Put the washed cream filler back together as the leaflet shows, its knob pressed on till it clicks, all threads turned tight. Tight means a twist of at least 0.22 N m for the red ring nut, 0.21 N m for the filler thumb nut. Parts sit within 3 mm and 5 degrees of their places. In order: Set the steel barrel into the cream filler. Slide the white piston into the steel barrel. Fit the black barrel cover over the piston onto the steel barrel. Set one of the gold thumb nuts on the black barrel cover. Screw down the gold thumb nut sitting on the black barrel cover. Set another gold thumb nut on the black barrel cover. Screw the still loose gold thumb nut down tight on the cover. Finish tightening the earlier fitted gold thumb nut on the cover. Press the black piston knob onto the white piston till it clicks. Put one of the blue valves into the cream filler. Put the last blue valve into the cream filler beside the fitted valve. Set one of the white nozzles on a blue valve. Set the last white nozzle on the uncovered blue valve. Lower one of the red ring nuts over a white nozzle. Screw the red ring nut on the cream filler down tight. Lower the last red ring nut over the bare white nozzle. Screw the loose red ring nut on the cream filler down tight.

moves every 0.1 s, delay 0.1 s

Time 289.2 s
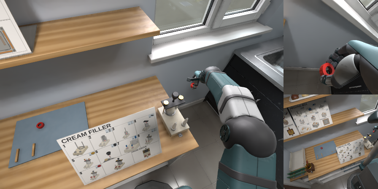C554 R579660387500600500523500597031t515523624i521569625m504570625e557576278 E572554

R494489474
R490481458
R486479447
R482479441
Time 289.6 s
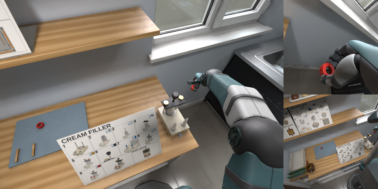C554 R577656378500600501523499597031t515523624i521569625m504570625e555565271 E572554

R478480439499499500500
R473483441499497500500t500515497m501494498
R468488443499496500500
R461495447498495500500
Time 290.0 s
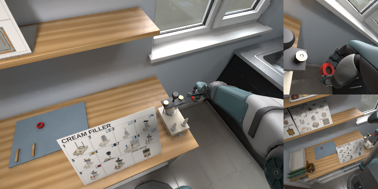C554 R568648354500600501521498598031t515523624i521569625m504570625e550546253 E572554

R456501451498493501500
R453510457498492500500
R456517463499491500500
R467522475499494500500
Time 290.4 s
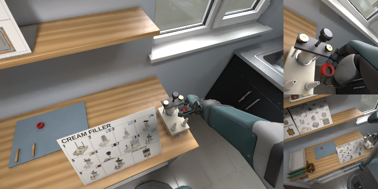C554 R552648333500600501512499599032t514523625i522569625m505570625e543537239 E572554

R480521486499497501500
R491514495
hold
hold
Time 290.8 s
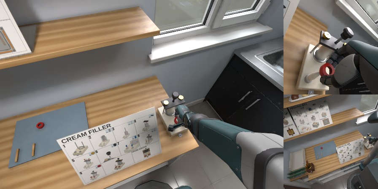C554 R543656326500600500507500600032t514523625i522569625m505570625e541537238 E572554

R499499500500499500500
R499500500
Rt502515497i499491498
hold
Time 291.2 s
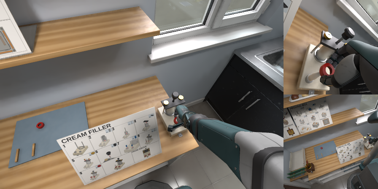C554 R542656326500600500506500600032t514523625i522569625m505570625e541537239 E572554

hold
R500510500
R500521501
R500529501
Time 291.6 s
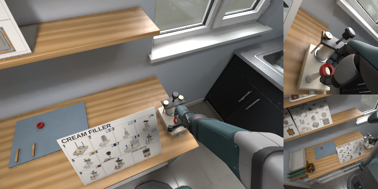C554 R542658326500600500506500600032t515523625i521569625m505570625e541538240 E572554

R500531501
R500529500
R500526500
R500523500
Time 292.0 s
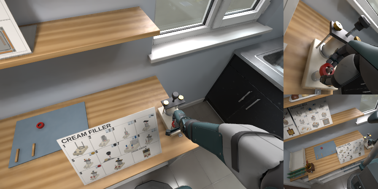C554 R542670326500600500506500600032t515523625i521569625m505570625e542543250 E572554

R500520499
R501515499
R501511499
R500506500
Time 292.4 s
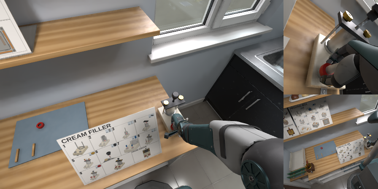C554 R542678326500600500506500600032t515523625i521569625m505570625e542548256 E572554

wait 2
Rt501512497i499493498m500496498
Rt500504499i500498499m500498499
Rt500499500i500501500m500501500
Rt500497500i500503500m500503500
Rt500495500i500505500m500505500
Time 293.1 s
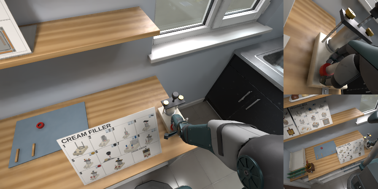C554 R542680326500600500506500600034t515521625i521570625m505571625e542549257 E572554

Rt500493500i500508500m500508500
Rt500495500i500505500m500504500
Rt500498500
hold
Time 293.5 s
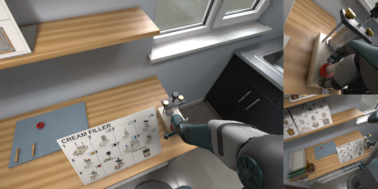C554 R542680326500600500506500600047t515515625i521577625m504577625e542549257 E572554

Rt501501500
R502500500
R509500499500502500500
R515501500500504500500
R514501509
R508500516
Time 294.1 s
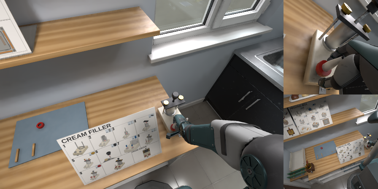C554 R547680328500600500509500600046t515516625i521577625m504577625e544549258 E572554

R495500510500499500500
R483500500500496500500
R478500503501495500500t502506499
R478500507501495500500t505507499
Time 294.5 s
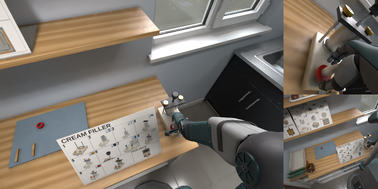C554 R543680329500600500506500600051t511511624i521577625m504577625e543550259 E572554

R480500489500496500500t505510499
R485499469500497500500t504512500
R502499474500501500500t501505500
R521499494500506500500t500499500
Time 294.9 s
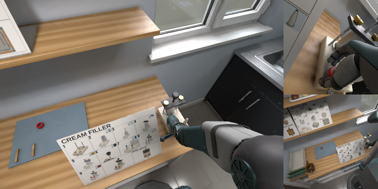C554 R537680323500600500501500600044t516519624i521577625m505579625e540548257 E572554

R533502498499508500500t499497500
R534501492500508500500m498493499
R521500508m499495500
R504501529499500500500t499499501i499493500m500499500
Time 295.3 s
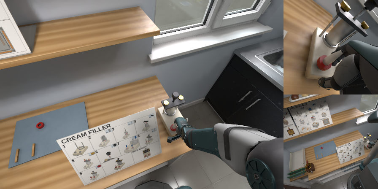C554 R547680322500600501511499599048t516517624i522582625m504577625e544548256 E572554

R490501525499497500500
R481500507500496500500i500499500m500501500
R478499503501495500500t503504500i500501500
R478500507501495500500t507507500i500501500
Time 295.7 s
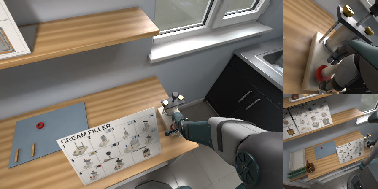C554 R543680329500600500506500600051t510511625i521576625m504577625e542550259 E572554

R480500490500496500500
R486500468501497500500t505511499
R503499473501501500500t501505499
R522499494500505500500t499500500
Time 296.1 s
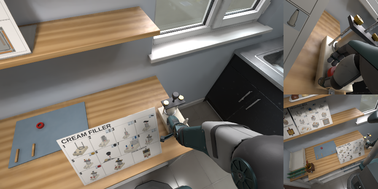C554 R537680323500600501501499600045t517518624i521577625m504580626e540548257 E572554

R533501498499508500500
R534501493499508500500t498498501m499492499
R520500508t499499500m500495499
R504501529500501500500i499492500m500499500
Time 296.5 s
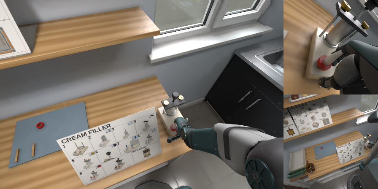C554 R547680322500600500510500599048t515517625i521582626m504577625e544548256 E572554

R490501526500497500500i500496500m500501500
R482500507500495500500i500499500
R479499503501495500500i500501500
R478500507501496500500t507506500
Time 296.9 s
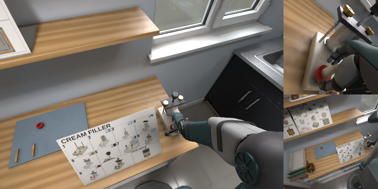C554 R543681329500600500506500600050t510511624i521576625m504577625e542550259 E572554

R480500490500496500500t507509500
R485500468500497500500t505511500
R503499473500501500500t501505500
R522499495500506500500t499500500
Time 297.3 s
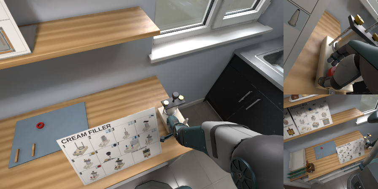C554 R536681323500600500501500600045t517518624i521577625m504580626e540549257 E572554

R534501498499508500500t498498500
R534501492500508500500m499492499
R520500508m500494499
R504501530500500500500t499499500i499492499m500499500
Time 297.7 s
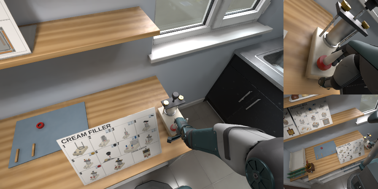C554 R547681322500600501511500599048t516517624i521583626m504577625e544548256 E572554

R490501526499497500500m500501500
R482500505499496500500i500499500
R479498494501495500500
R480500495501496500500t506506500i500501500m500501500
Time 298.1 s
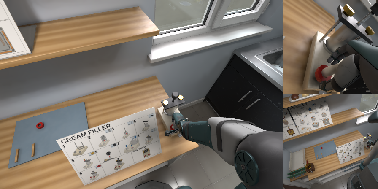C554 R543681329500600499506501600050t511512624i521576625m504577625e542550259 E572554

R488501498t505506500
R496500499500499500500t502502500
R499499499t499500500
Rt499499500
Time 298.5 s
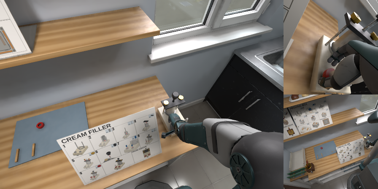C554 R539681328500600500503500600045t516517624i521577625m504577625e540550259 E572554

hold
hold
R493500486500498500500
R489501475
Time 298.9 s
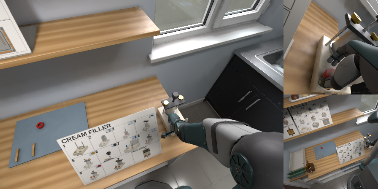C554 R538681328500600500503500600046t515517624i521577625m504578625e540550259 E572554

R503501484500501500500
R522500500500506500500
R534501499499508500500m499494499
R534501492499508500500m499492499
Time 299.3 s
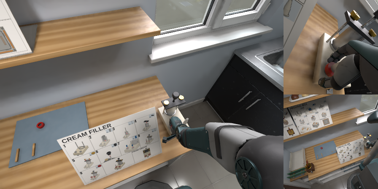C554 R541681323500600500506500600049t515517624i521578625m505582626e541548257 E572554

R521500508m500494499
R505500529500500500500i500492500m500499500
R490501525500497500500m500501500
R481501507500495500500i500499500
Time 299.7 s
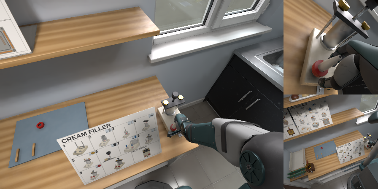C554 R547681329500600500509500600047t514514624i521577625m504576625e544550259 E572554

R478499503501495500500i500501500
R479499507501495500500t506506500m500501500
R481500490500496500500t505508500
R486500468500497500500t504510500
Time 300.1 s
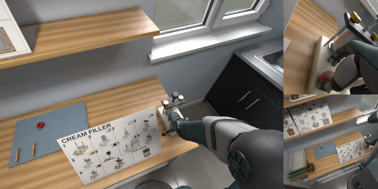C554 R539681330500600500502500600051t515511624i521577625m504577625e541551260 E572554

R503499473501501500500t501505500
R522499494500506500500t499500500
R533502498499509501500t498498500m499494499
R534501493499508500500m499492499
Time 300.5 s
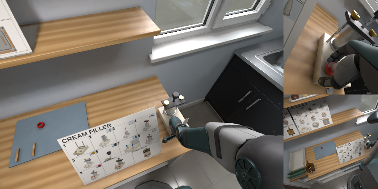C554 R542681323500600500505500600048t516518624i521578625m505582626e541548257 E572554

R520500508500504500500m500494499
R504500529500500500500i499492500m500499500
R490501525500497500500
R482501507500496500500i500499500
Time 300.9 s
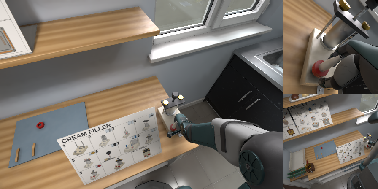C554 R547681329500600500510500600047t514514624i521577625m504576625e544550259 E572554

R479499503501495500500m500501500
R479499507501495500500t506506500i500501500
R480500490500496500500t506508500
R485500468500497500500t505511500
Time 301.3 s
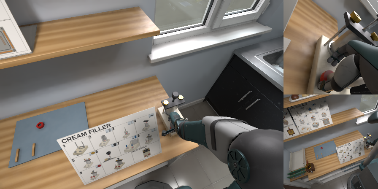C554 R539681330500600500503500600051t515511624i521577625m504577625e541551260 E572554

R503499474500501500500t501505500
R522499494500506500500t499500500
R534501498499508500500t498498500
R534501492500508500500m499492499
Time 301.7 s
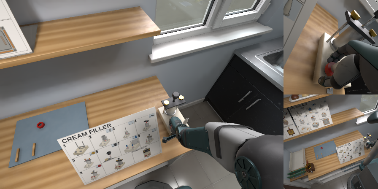C554 R542681323500600500506500600047t516518624i521579625m505582626e541548257 E572554

R520500508m499494500
R505500529500500500500i499492500m500499500
R490501526499497500500
R482501507500496500500i500499500
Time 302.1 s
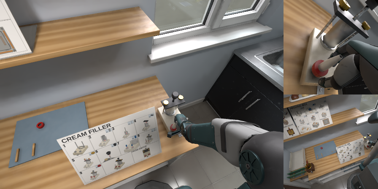C554 R547681329500600500509500600047t514515624i521577626m504576625e544550259 E572554

R478499503501495500500m500501500
R478499507501495500500t506506500i500501500
R480500490500496500500t506508500
R486500468500497500500t504510500
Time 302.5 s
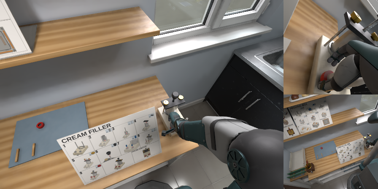C554 R538682328500600500502500600048t515514624i521577626m504577625e540550259 E572554

R503499474500501500500t501504500
R522499494500506500500t499500500
R533501498500508500500t498498500m499494499
R534501492500508500500m499492499
